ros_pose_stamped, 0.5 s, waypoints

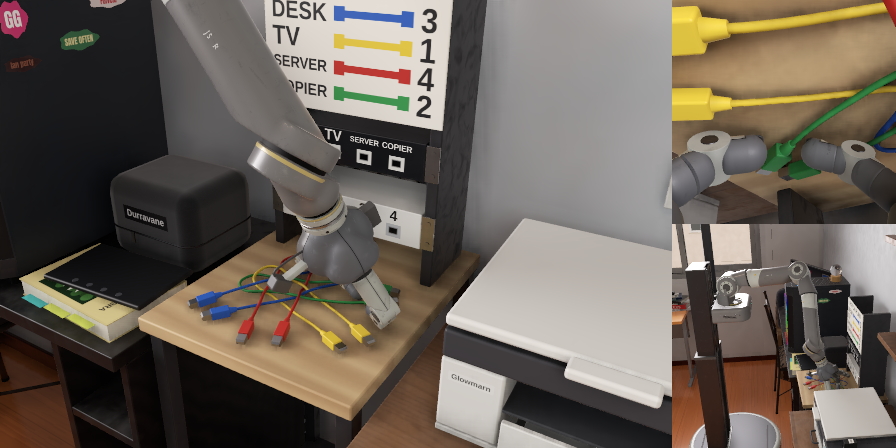R 599 -355 7, 43 -11 -89, 44 89 10, 23, tips 0 -24 157, 30 126 155, 0 22 160, -30 124 157. Camera -58 -725 495, 76 49 -44, 54 -84 0
pose: {position: {x: 0.5985, y: -0.3551, z: 0.0071}, orientation: {x: 0.232, y: 0.945, z: -0.003, w: 0.230}}
gripper: {position: 0.0232}
thumb: {thumb_x: 0.0000, thumb_y: -0.0241, thumb_z: 0.1567}
index: {index_x: 0.0303, index_y: 0.1263, index_z: 0.1552}
middle: {middle_x: 0.0000, middle_y: 0.0224, middle_z: 0.1600}
ring: {ring_x: -0.0303, ring_y: 0.1244, ring_z: 0.1572}

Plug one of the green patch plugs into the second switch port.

pose: {position: {x: 0.5877, y: -0.3501, z: 0.0059}, orientation: {x: 0.232, y: 0.945, z: -0.003, w: 0.229}}
gripper: {position: 0.0273}
thumb: {thumb_x: 0.0000, thumb_y: -0.0274, thumb_z: 0.1594}
index: {index_x: 0.0303, index_y: 0.1246, index_z: 0.1568}
middle: {middle_x: 0.0000, middle_y: 0.0227, middle_z: 0.1601}
ring: {ring_x: -0.0303, ring_y: 0.1247, ring_z: 0.1569}
